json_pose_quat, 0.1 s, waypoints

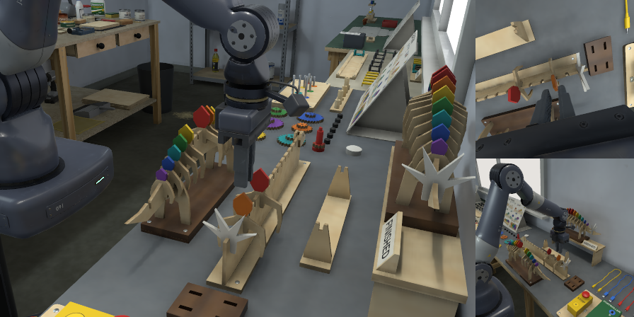R 517 9 167, 0 0 -100, 0 -100 0, 15. Base. Camera 721 -600 491, -30 86 -42, 94 35 4
{"arm": {"position": [0.517, 0.009, 0.167], "rotation": [0.001, 1.000, 0.002, 0.001], "gripper": 0.015}, "base": [0.000, 0.000, 0.000]}

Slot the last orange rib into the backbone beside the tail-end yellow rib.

{"arm": {"position": [0.516, 0.009, 0.132], "rotation": [0.001, 1.000, 0.002, -0.002]}}
